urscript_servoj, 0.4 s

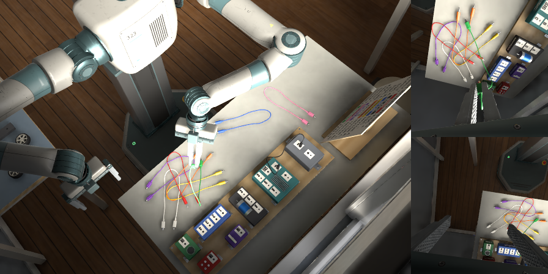R joints -5 108 8 129 -74 81 -140, 394 -456 353, 0 0 -100, 0 100 0, 128. L joints 85 10 -90 115 64 -73 50, 501 -159 260, 24 -40 -89, 85 52 -1, 12. Torso joints 808. Base. Camera 937 -375 1589, -33 21 -92, 68 73 -7
servoj([-0.0898, 1.8904, 0.1480, 2.2547, -1.2898, 1.4108, -2.4427]) # right
rq_move(0) # right
servoj([1.4767, 0.1668, -1.5636, 2.0131, 1.1225, -1.2748, 0.8751]) # left
rq_move(232) # left
set_torso([0.808])
set_base([0.000, 0.000, 0.0000])

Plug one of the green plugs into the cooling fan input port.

servoj([-0.0822, 1.8942, 0.1520, 2.2514, -1.2785, 1.4179, -2.4460]) # right
servoj([1.3649, 0.0099, -1.6256, 1.6635, 0.9873, -1.0727, 0.7255]) # left
rq_move(255) # left
set_torso([0.803])
set_base([0.000, 0.000, -0.0002])
